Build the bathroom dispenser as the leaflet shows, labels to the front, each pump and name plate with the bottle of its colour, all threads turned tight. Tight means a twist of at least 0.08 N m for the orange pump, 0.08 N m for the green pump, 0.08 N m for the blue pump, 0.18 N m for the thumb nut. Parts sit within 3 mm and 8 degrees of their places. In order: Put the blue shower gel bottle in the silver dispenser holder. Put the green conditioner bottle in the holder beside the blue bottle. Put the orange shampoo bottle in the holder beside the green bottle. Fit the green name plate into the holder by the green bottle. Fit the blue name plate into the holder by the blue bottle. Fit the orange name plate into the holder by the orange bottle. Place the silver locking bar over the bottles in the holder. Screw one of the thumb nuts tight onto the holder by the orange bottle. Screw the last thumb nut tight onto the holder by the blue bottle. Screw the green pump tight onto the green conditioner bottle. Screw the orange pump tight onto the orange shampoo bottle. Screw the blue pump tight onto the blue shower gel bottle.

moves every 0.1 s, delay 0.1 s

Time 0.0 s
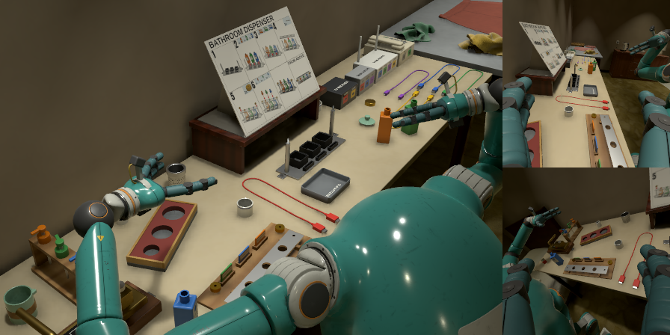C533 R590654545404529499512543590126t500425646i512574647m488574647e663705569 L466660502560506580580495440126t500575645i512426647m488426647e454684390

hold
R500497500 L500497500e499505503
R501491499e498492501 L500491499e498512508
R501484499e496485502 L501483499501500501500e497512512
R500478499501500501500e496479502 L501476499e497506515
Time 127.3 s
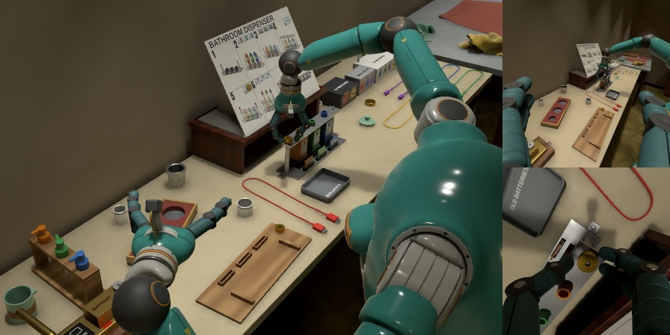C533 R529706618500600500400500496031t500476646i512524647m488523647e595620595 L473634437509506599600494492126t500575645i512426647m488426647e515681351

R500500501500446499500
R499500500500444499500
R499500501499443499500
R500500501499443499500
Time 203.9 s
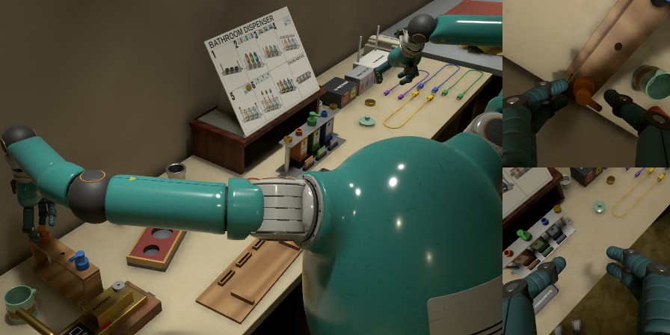C533 R601662627489582556598500519050t500466646i512533647m488533647e670609554 L381707511501600500494500400044t500531645i512470646m488470647e433645457

L500508500t500488500i500511500m500512500
Li500511500m500512500
Lt500499500i500501500m500502500
Lt500496498i500503499m500504498
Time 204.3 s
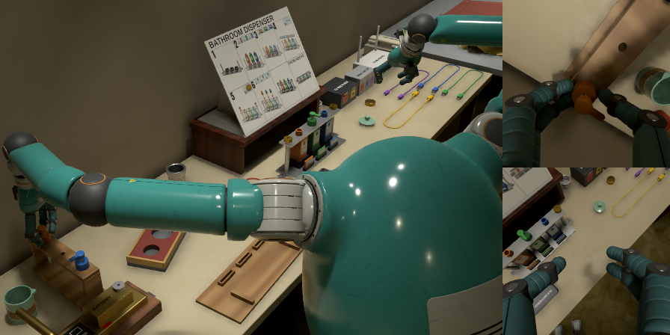C533 R601662627489582556598500519050t500466646i512533647m488533647e670609554 L381711511501600500494500400026t500522645i512478646m488479647e433647458

Lt500493498i500505499m500506498
L500498500i500505499m500505499
L500488500t500496499
L500476500t500495499i500504499m500505499
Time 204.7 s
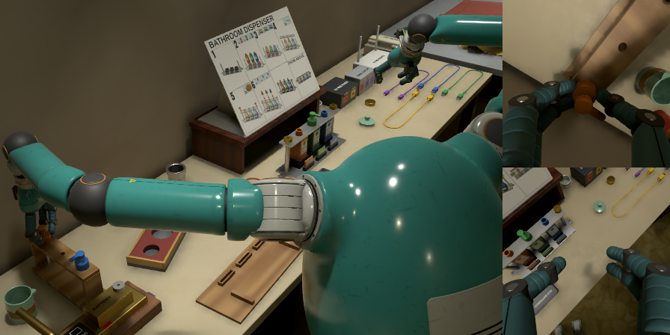C533 R601662627489582556598500519050t500466646i512533647m488533647e670609554 L381710511501600500494500400023t500520645i512480646m488480646e433646457

L500468500t500494498i500505499m500506498
L500465500
L500464500t500493498m500506498
L501465500
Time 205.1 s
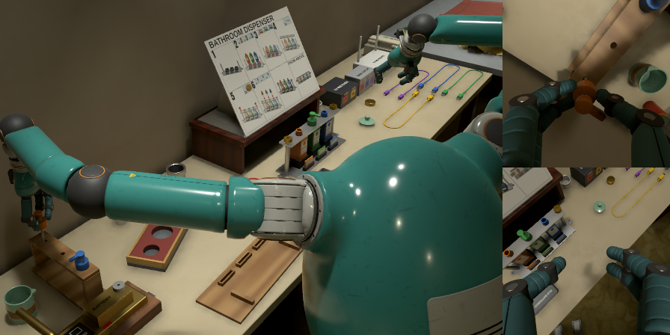C533 R601662627489582556598500519050t500466646i512533647m488533647e670608554 L381698511500600500494500400023t500520645i512481646m488480646e433641457

L507471503500506500500
L516480507500513500500
L533489515500520500500
L548496522500526500500
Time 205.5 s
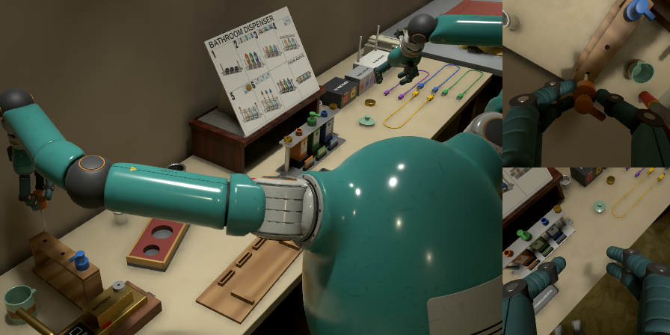C533 R601662627489582556598500519050t500466646i512533647m488533647e670608554 L384685512500600500485500401023t500520645i512480646m488480646e434637457

L556501525499528500500
L559504527499529500500i500506498m500507498
L559505528500530499500t500491497m500508498
L559505528500530499500t500490497i500507498
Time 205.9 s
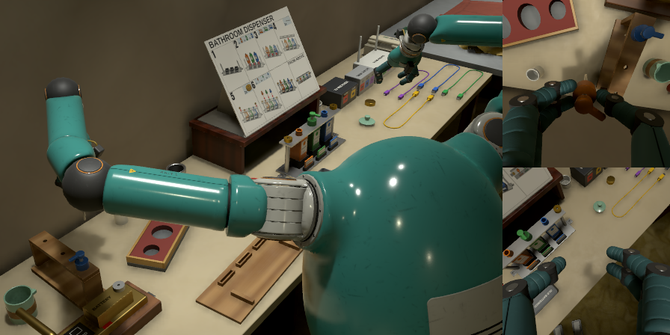C533 R601662627489582556598500519050t500466646i512533647m488533647e670608554 L407685523499600500446499416022t500520645i512481646m488480646e434636454

L559504529500529499500m500508498e501504519
L558503529500529499500t500494498i500504499m500506499
L558502529500529499500m500506498
L558501530500529500500i500505499
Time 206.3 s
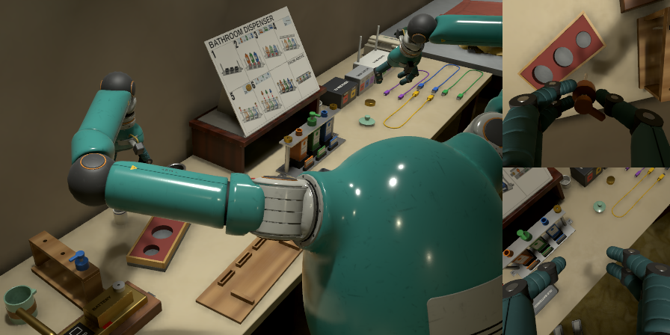C533 R601662627489582556598500519050t500466646i512533647m488533647e670609554 L433686536500600500415500448022t500519645i512481646m488480647e434638461

L558498531501528500500
L558496531500527499500
L558494531500525499500
L558492532500523499500e521498547
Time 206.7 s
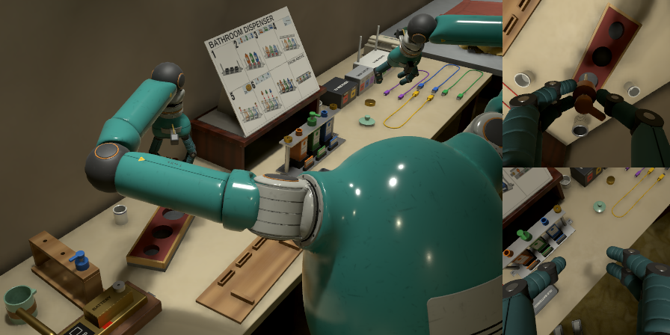C533 R601662627489582556598500519050t500466646i512533647m488533647e670608554 L459686549500600500401500488022t500520645i512481646m488480646e438642478

L557490532500520500500e525488545
L554488530500515500500e528487543
L543489524501509500500e525492534
L530493517501505499500e518492523
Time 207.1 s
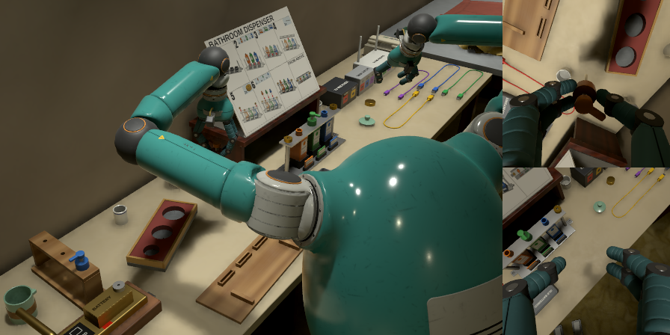C533 R601662627489582556598500519050t500466646i512533647m488533647e670608554 L483681563500600500402500518022t500520645i512481646m488480646e448638498

L515495509e510492511
hold
hold
L499502500500500500500
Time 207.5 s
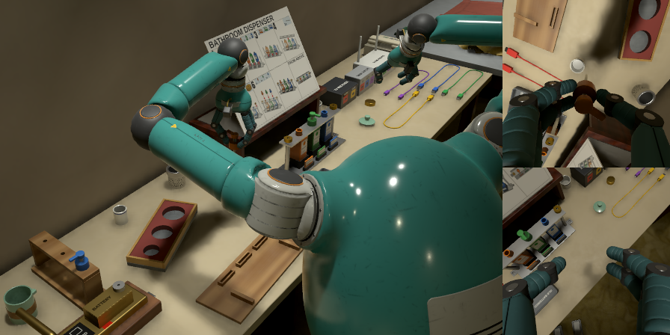C533 R601662627489582556598500519050t500466646i512533647m488533647e670608554 L492679568500600501403500522022t500520645i512481646m488480646e454636504

hold
B501498502
B504493505
B507487509
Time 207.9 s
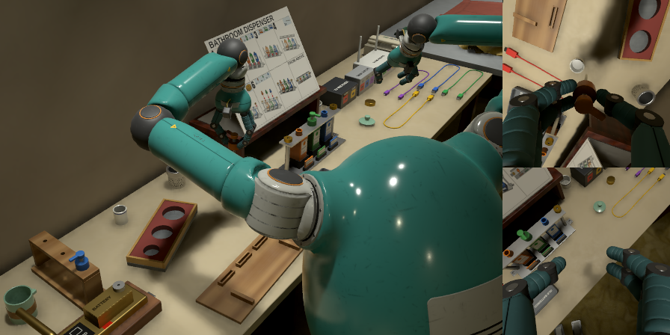C533 R601662627489582556598500519050t500466646i512533647m488533647e670608555 L491679568500600501402500522022t500520645i512481646m488480646e454636504

B510482512
B512478515
B514474518
B517470520
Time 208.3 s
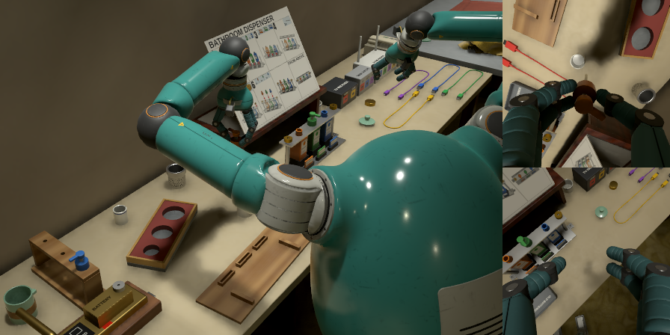C533 R600662635487582556597500523050t500466646i512533647m488533647e672608565 L493679571500600501402500519022t500520645i512481646m488480646e457636507

B518468522
B519466523
L500500500 B520465524
B521464525
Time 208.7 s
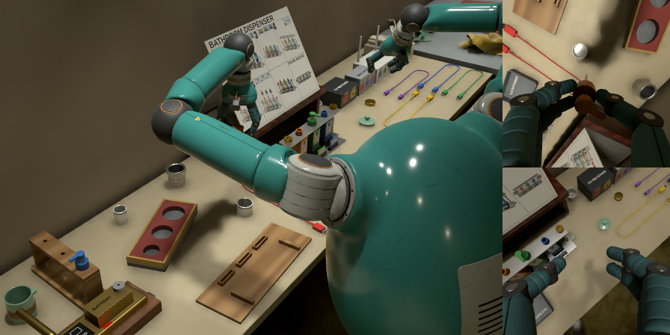C533 R598663649484582555596500529050t500466646i512533647m488533647e674608584 L495679579500600501401500512022t500520645i512481646m488480646e464636512

B520464525
B520465524
B519467522
B517470521
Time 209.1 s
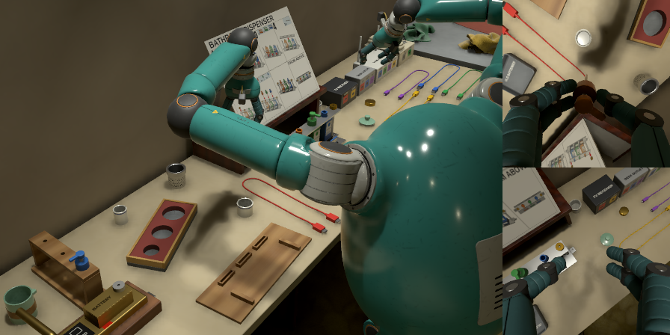C533 R595663665479582553593500536050t500466646i512533647m488533647e676608606 L497679587500600501400500505022t500520645i512481646m488480646e471636518

B515473519
B513477516
B510481513
B508486510
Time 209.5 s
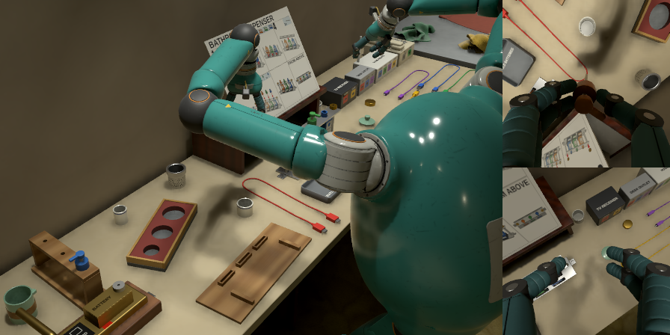C533 R591663677476582552591500541050t500466646i512533647m488533647e675608622 L498679594500600501400500499022t500520645i512481646m488480646e476636523

B505491506
B502496503
hold
hold
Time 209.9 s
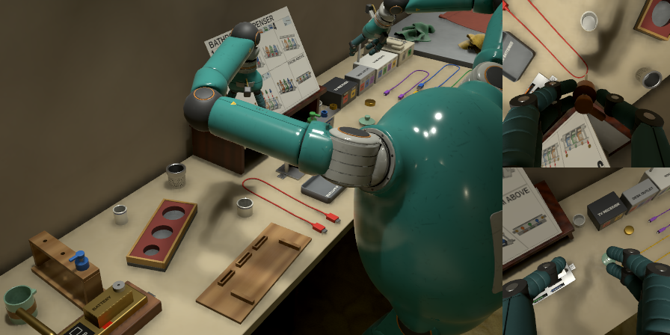C533 R589663682475582551590500543050t500466646i512533647m488533647e675608629 L499679596500600501400500497022t500520645i512481646m488480646e478636525

hold
hold
L508499508
L518497516
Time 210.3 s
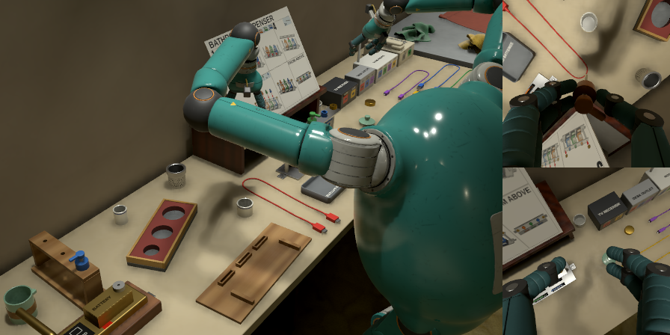C533 R589662681475582551590500543050t500466646i512533647m488533647e675608628 L499679596500600501400500497022t500520645i512481646m488480646e478636525

L529494527
L537493535
L542493541500501500500
L544494542500502500500
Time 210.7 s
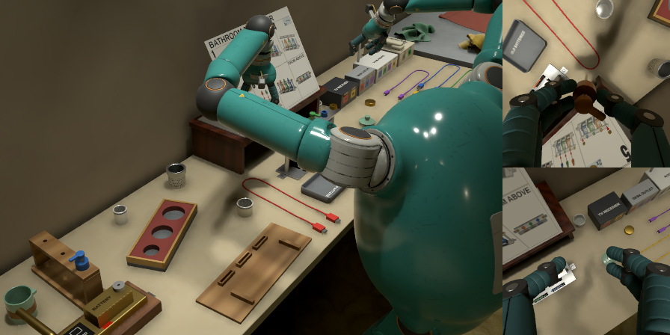C533 R589662681475582551590500543050t500466646i512533647m488533647e675608628 L510677607500600500400500497022t500520645i512481646m488480646e485635537

L545495541499502500500
L544496540499502499500t500492497i500507497m500507498
L538500534499503499500t500493498i500506498m500506499
L529505525499504499500t500492497
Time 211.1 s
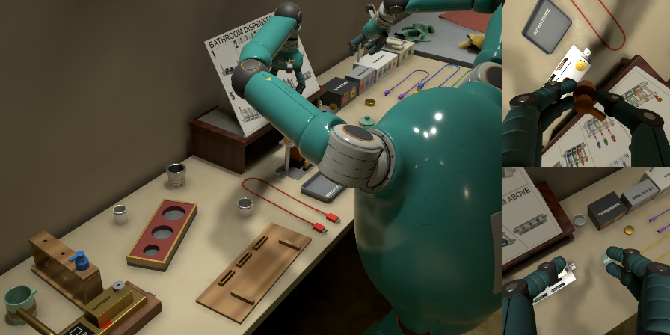C533 R589662681475582551590500543050t500466646i512533647m488533647e675608628 L530675625501600498400501500022t500520645i512481646m488480646e505632556

L516511514499503499500t500493498
L506515506499502499500t500494498i500505498
L501511502
L499504500
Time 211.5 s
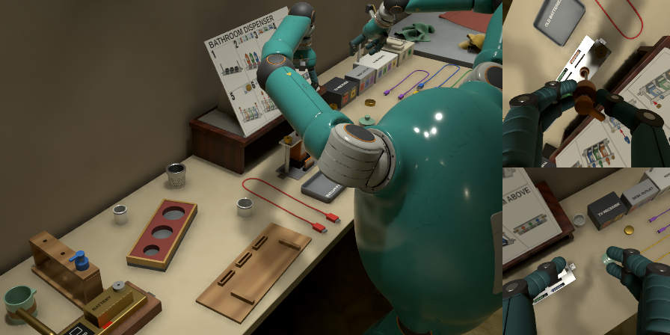C533 R589662681475582551590500543050t500466646i512533647m488533647e675608628 L538679632502600496400502504022t500520645i512481646m488480647e517633563

hold
hold
L502504500504497500500
L504508500507494500500
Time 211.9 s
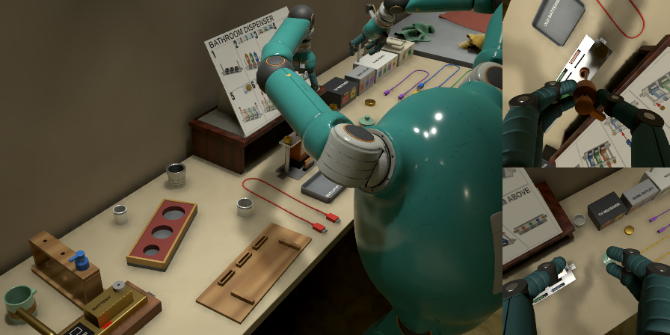C533 R589662681475582551590500543050t500466646i512533647m488533647e675608628 L538680632502600496400503505022t500520645i512481646m488480647e517633563

L503510499
L501512500
L500520500
L500528500
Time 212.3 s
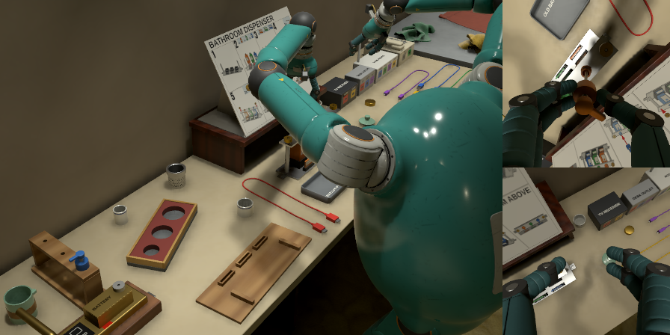C533 R589662681475582551590500543050t500466646i512533647m488533647e675608628 L539684632502600502400502499022t500520645i512481646m488480647e512636561

L500532500
L500530500
L500523500
L500514500
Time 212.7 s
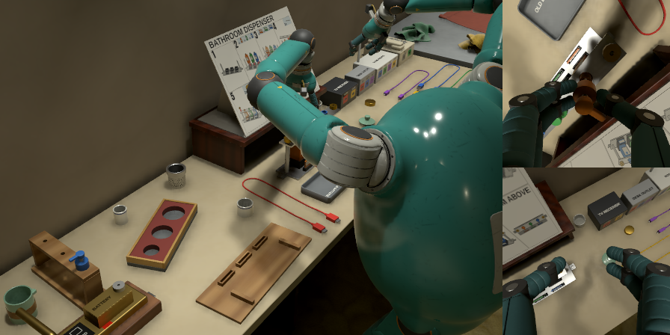C533 R589662681475582551590500543050t500466646i512533647m488533647e675608628 L539697632502600502400502499022t500520645i512481646m488480647e511643561

L500506500
hold
hold
hold
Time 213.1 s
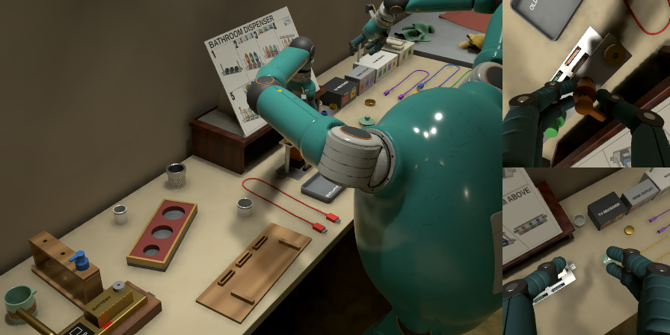C533 R589662681475582551590500543050t500466646i512533647m488533647e675608628 L539701632502600502400502499022t500520645i512481646m488480647e511645560

L500501501
L500502501t500493498i500504499m500506498
L500503500
L500504500
L500505500
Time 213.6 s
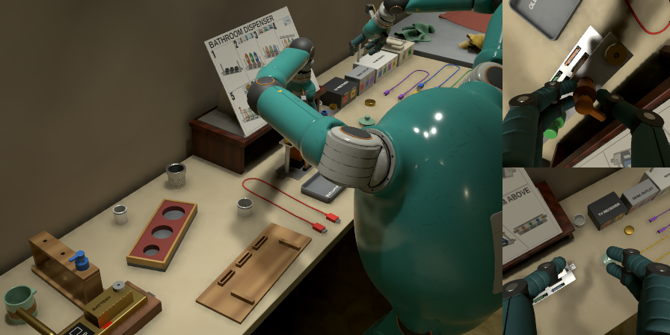C533 R589662681475582551590500543050t500466646i512533647m488533647e675608628 L539702632502600502400502499022t500520645i512481646m488480647e511646561

L501505500
hold
hold
hold
L500501500t500490496i500506498m500508497
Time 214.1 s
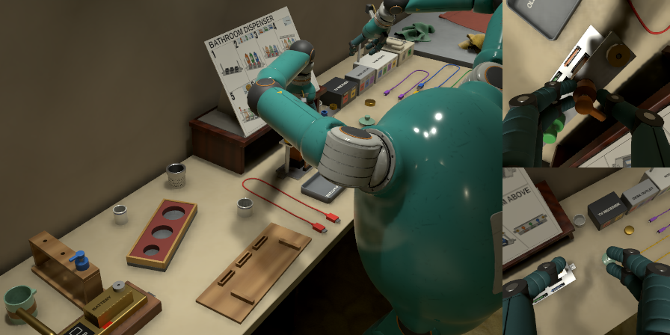C533 R589662681475582551590500543050t500466646i512533647m488533647e675608628 L539704632502600502400502499022t500520645i512481646m488481647e512647561

L500503500i500507498
L500504500t500489496i500508498m500509497
L500503500500504501500
L500502500500523501500t500489496m500510497
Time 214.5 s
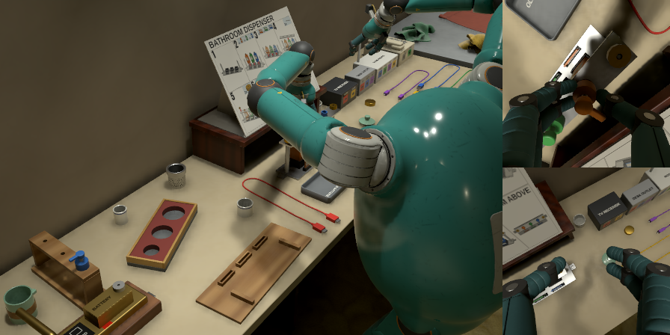C533 R589662681475582551590500543050t500466646i512533647m488533647e675608628 L539705632502600502400502500022t500519645i512481646m488481646e512647561

L500502501500544500500t500487495i500509497m500511496
L500502501499553500500t500486495i500510497m500512496
L500502501499555500500t500485495i500511497
L501501501500556500500t500485494m500512496
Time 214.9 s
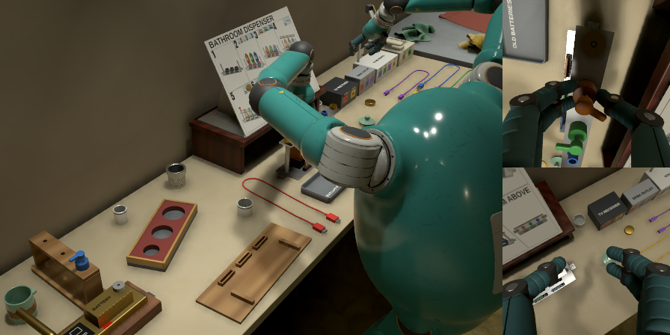C533 R589662681475582551590500543050t500466646i512533647m488533647e675608628 L539705632503600500419502559021t500519645i512482646m488481646e513647561

L501501501500556500500
L501502500500556501500
L501502500500556501500
L501501500499556501500
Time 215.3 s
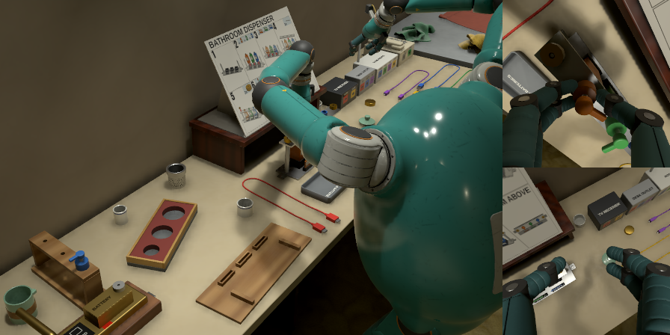C533 R589662681475582551590500543050t500466646i512533647m488533647e675608628 L539705633502600499489501599021t500519645i512482646m488481646e514646562

L501501500499556500500
L501501500499556500500
L501501500500555500500
L501501499500555500500
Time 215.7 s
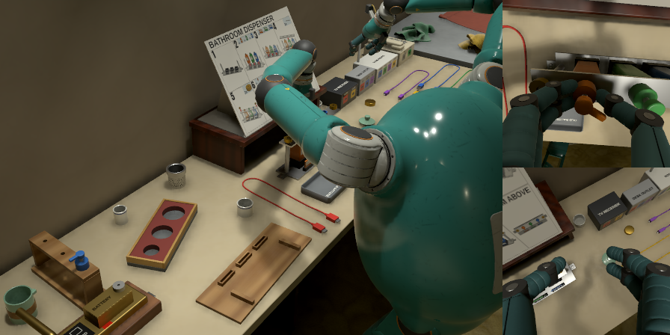C533 R589662681475582551590500543050t500466646i512533647m488533647e675608628 L540705633500600497566503575021t500519645i512482646m488481646e516645563

L500501499500555500500
L500501499499555501500
L500501499499555501500
L500501499500555500500
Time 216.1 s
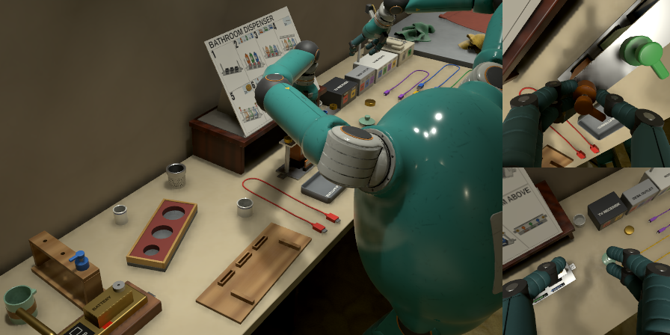C533 R589662681475582551590500543050t500466646i512533647m488533647e675608628 L540705632497600498600503502021t500519645i512482646m488481646e516645563

L500501499500555500500
L499501499499555500500
L499501499499556500500
L499501499499555500500
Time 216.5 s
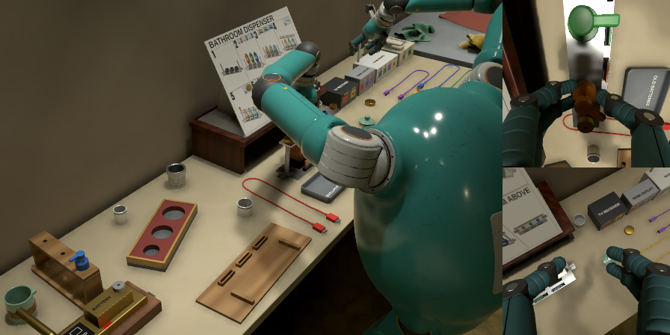C533 R589662681475582551590500543050t500466646i512533647m488533647e675608628 L540705632497600500569503428021t500519645i512482646m488481646e514644562

L499501499500555500500
L499501500500555500500
L499501500499551501500t500489496i500508497m500509497
L499501500499532501500t500496499i500503499m500503499
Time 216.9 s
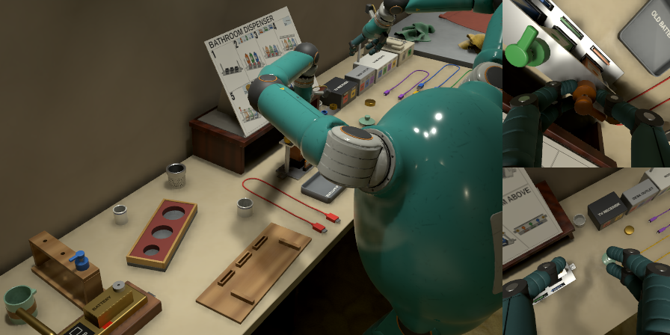C533 R589662681475582551590500543050t500466646i512533647m488533647e675608628 L539705632498600503495503400021t500519645i512482646m488481646e512644561

L500501500500512500500t500501500i500499500m500499500
Lt500502500i500498500m500498500
Lt500503500i500497500m500497500
Lt500504500i500496500m500496500
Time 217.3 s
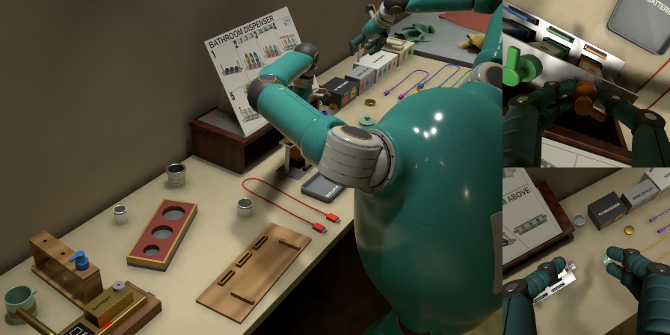C533 R589662681475582551590500543050t500466646i512533647m488533647e675608628 L539705632498600503475503403025t500521645i512480646m488479646e512644561

Lt500507500i500492500m500493500
Li500494500
hold
Lt500502500
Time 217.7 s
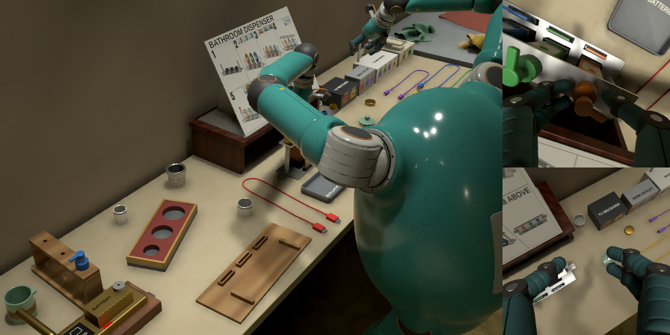C533 R589662681475582551590500543050t500466646i512533647m488533647e675608628 L539705632498600503476502403037t500528645i512473646m488473646e512644561

L500500500500496500500
L500500500500477500500
L501500500500456500500
L501500501500446499500
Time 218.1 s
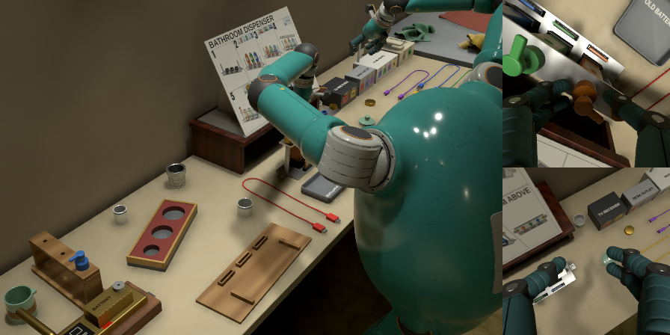C533 R589662681475582551590500543050t500466646i512533647m488533647e675608628 L539705632498600502499502400040t500529645i512472646m488472646e512644561

L501500501500444499500e504504502
L501500501501444500500
L501500501501444500500
L500499501501444500500
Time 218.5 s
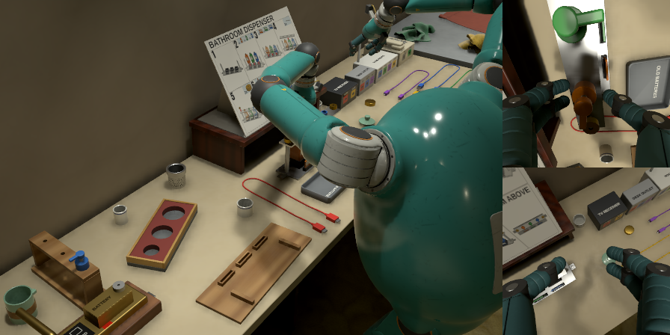C533 R589663681475582551590500543050t500466646i512533647m488533647e675608629 L540706632497600500574503433041t500529645i512472646m488472646e514645562

L500500501500444499500
L500500501501444499500
L500500501501445500500
L499500500501445500500
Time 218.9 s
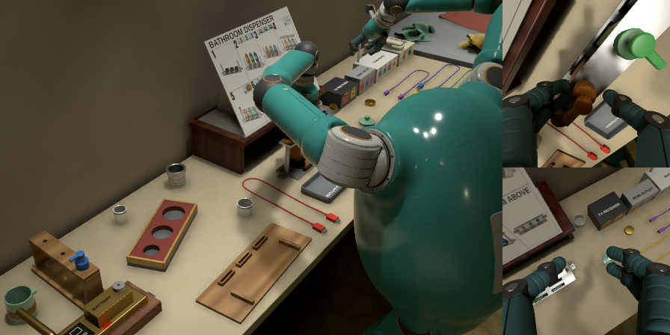C533 R589662681475582551590500543050t500466646i512533647m488533647e675608628 L540705632498600499599502510041t500529645i512472646m488472646e515645563

L500500500501444499500
L499500501501444499500
L499500501500444500500
L500500500500444500500
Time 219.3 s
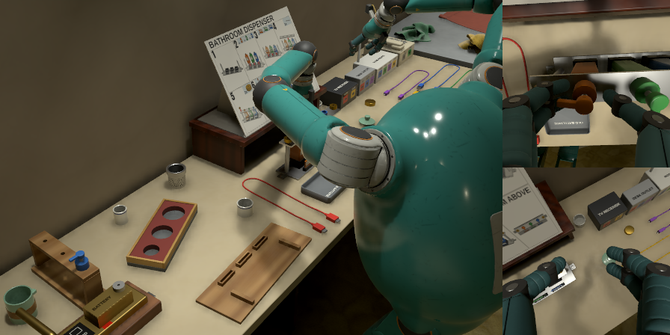C533 R589662681475582551590500543050t500466646i512533647m488533647e675608628 L540705633500600499559501580041t500529645i512472646m488472646e515646562

L499500500501444500500
L498500500501444500500
L499500500501444500500
L500500500501444500500e498504498
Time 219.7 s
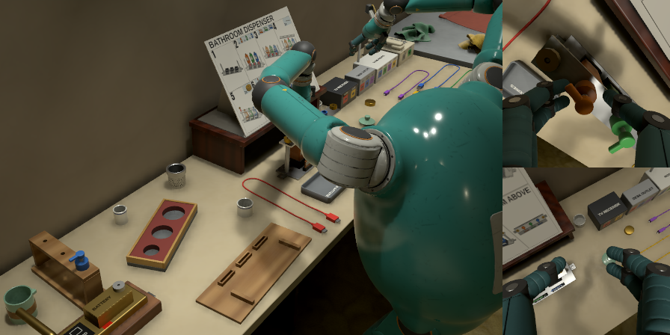C533 R589662681475582551590500543050t500466646i512533647m488533647e675608628 L539705633500600499480501598041t500529645i512472646m488472646e514646562

L500500499501444500500
L499500499500444500500
L499500499500444500500
L500500499500445500500
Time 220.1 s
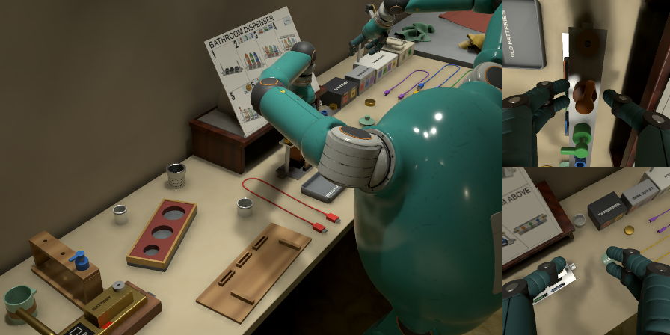C533 R589662681475582551590500543050t500466646i512533647m488533647e675608628 L539705632500600500413500550041t500529645i512472646m488472646e514647562

L500500499501444500500
L500500499501444500500
L500500500500448500500t500497500i500503500m500504500
L500500500500467500500t500489500i500511500m500512500
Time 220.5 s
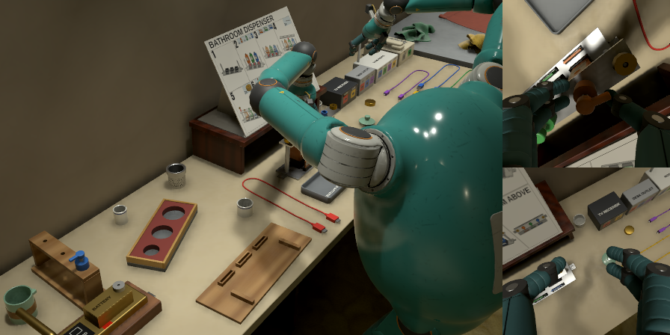C533 R589662681475582551590500543050t500466646i512533647m488533647e675608628 L539705632499600501405500470040t500529645i512472646m488472646e513647561

L500500500500488500500t500489500i500511500
Lt500499500i500500501m500501500
Lt500498499i500501499m500501499
Lt500494497i500505498m500504498
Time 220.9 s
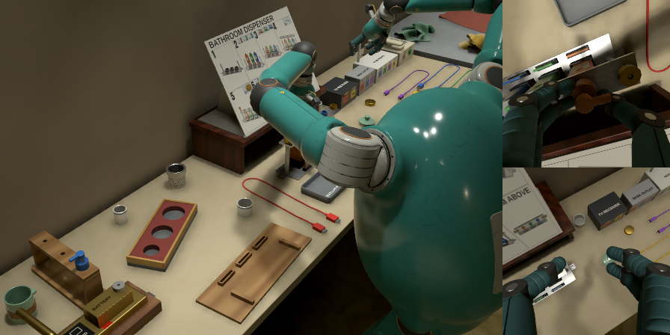C533 R589662681475582551590500543050t500466646i512533647m488533647e675608628 L539705632499600500412500452027t500522645i512478647m488479647e513647561

Lt500486495i500512496m500511496
Lm500510497
Lt500491498i500509498m500507499
Lt500492498
Lm500507498
L500500500500504500500
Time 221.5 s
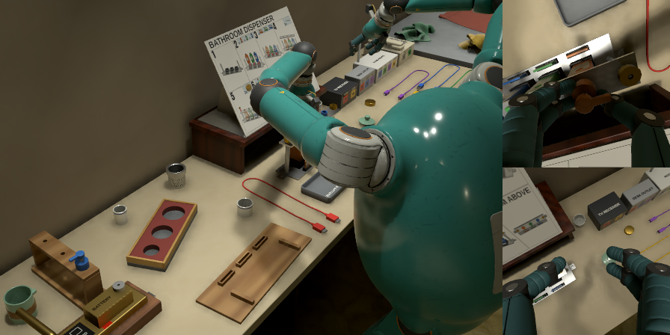C533 R589662681475582551590500543050t500466646i512533647m488533647e675608628 L539705632499600500412500452022t500519645i512480646m488481646e513647561

L500500500500522500500
L500500501500542500500
L500500501500552500500
L500500501499554501500t500490497
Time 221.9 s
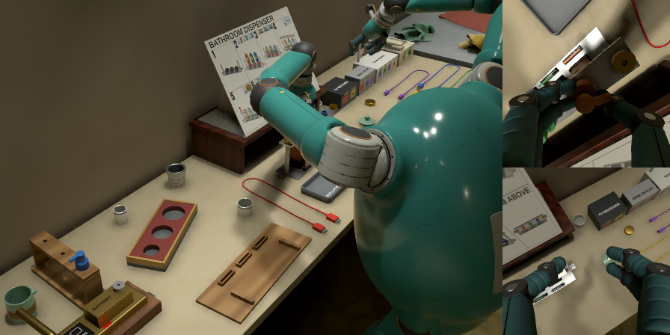C533 R589662681475582551590500543050t500466646i512533647m488533647e675608628 L539705632500600500400500493022t500520645i512480646m488482646e513647561

L500500501499554501500t500489496i500510497m500508497
L501500500499554500500t500487495i500511496m500509497
L501500500500554500500i500512496m500510497
L500500501500555500500t500486495i500513496m500511497
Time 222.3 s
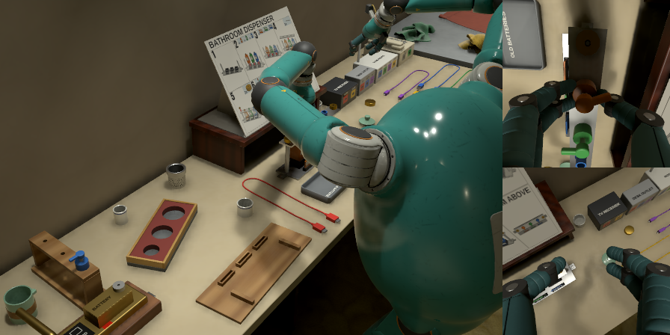C533 R589662681475582551590500543050t500466646i512533647m488533647e675608628 L539705632500600500426500567021t500519645i512480646m488482646e514646562

L500500501500555500500
L501500500500554501500
L501500500500554501500
L501500500499554500500
